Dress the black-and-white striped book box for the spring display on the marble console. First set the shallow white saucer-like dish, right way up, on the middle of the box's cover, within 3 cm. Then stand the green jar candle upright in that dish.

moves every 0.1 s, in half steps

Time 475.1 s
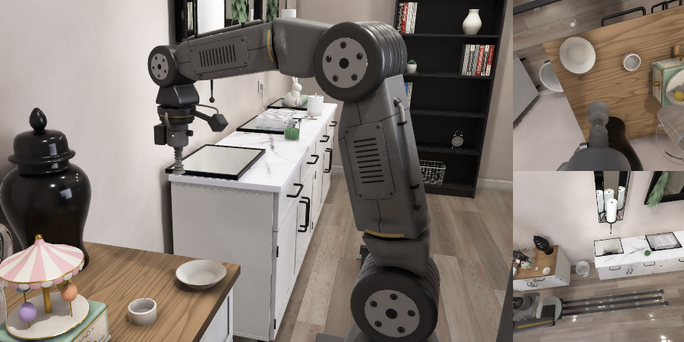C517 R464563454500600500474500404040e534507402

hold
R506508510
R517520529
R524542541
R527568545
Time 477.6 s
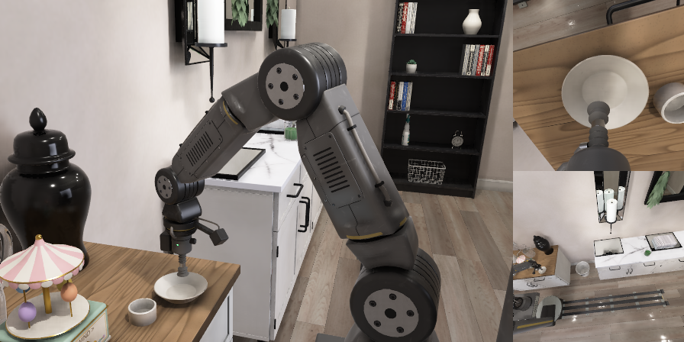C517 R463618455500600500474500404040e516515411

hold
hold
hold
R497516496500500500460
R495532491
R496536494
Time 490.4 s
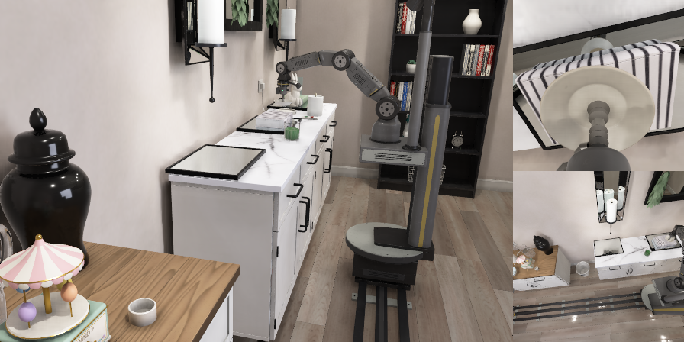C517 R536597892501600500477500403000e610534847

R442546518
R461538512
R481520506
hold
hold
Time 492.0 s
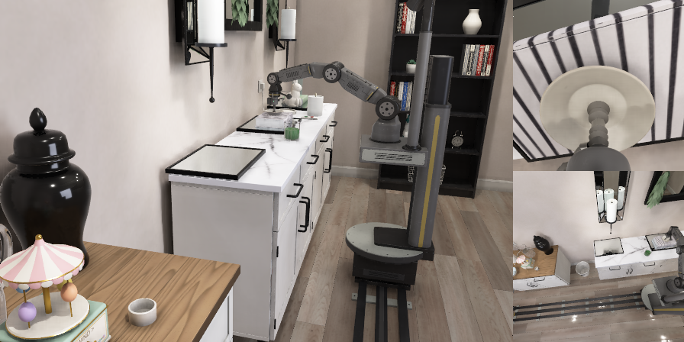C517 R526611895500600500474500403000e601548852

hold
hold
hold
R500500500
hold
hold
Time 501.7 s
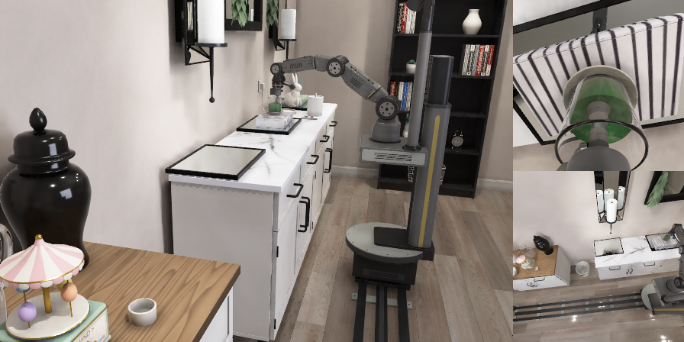C517 R530597894500600500474500403040e605540849

R500484500
R500466500
R500448500
R500434500
R503418499
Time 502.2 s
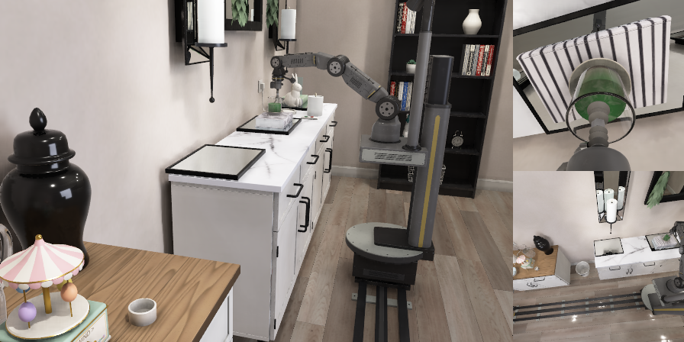C517 R530586894499600500474500403040e606539849

R518416491
R540428477
R560446469
R571468464
R568486466
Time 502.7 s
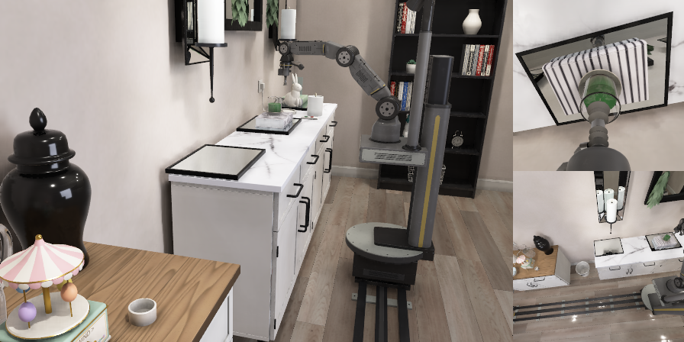C517 R543569888499600500474500403040e618524843

R553492475
R532496485
hold
R501500498
hold
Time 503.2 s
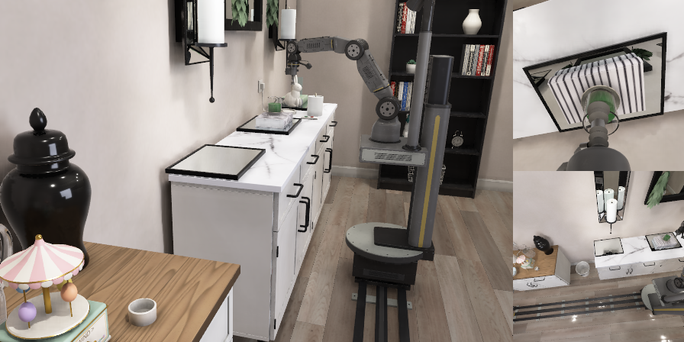C517 R550568884499600500474500403040e626518839

hold
hold
hold
hold
hold
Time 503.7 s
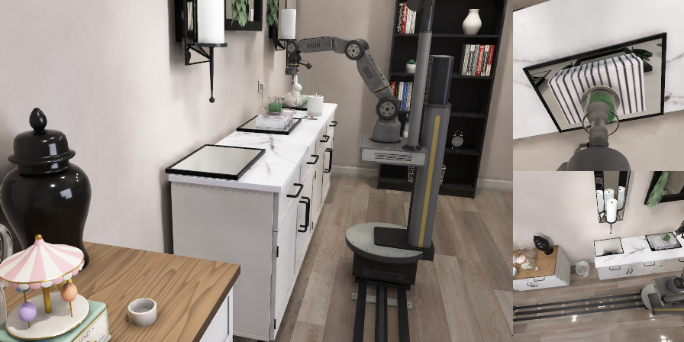C517 R550568884500600500474500403040e626518839

hold
hold
hold
hold
hold
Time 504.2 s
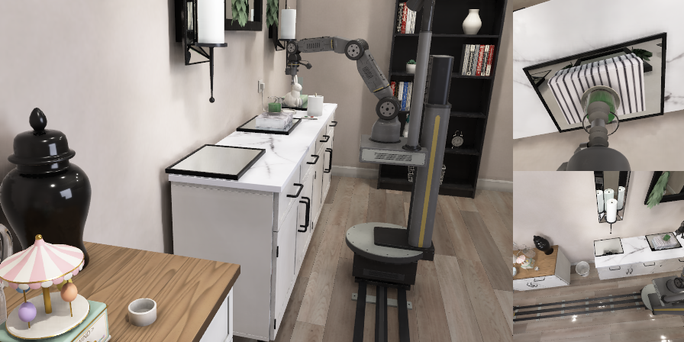C517 R550568884500600500474500403040e625518839

done
